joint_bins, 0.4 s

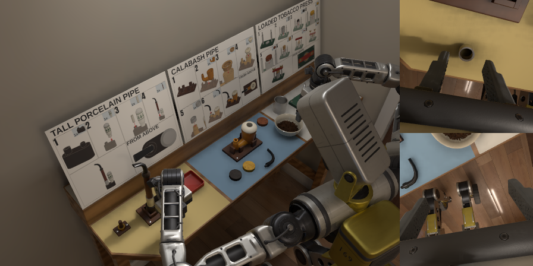R joints 129 44 -108 102 -61 94 -125, 410 -191 182, 0 0 -100, 0 -100 0, 110. L joints 114 94 -105 119 92 -98 40, 318 415 48, 1 1 -100, 24 -97 -1, 48. Torso joints 266. Base. Camera -312 658 1109, 63 -33 -70, -47 -88 0

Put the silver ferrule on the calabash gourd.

128 128 128 128 128 128 128 255 115 129 120 127 120 146 126 85 128 128 128 128
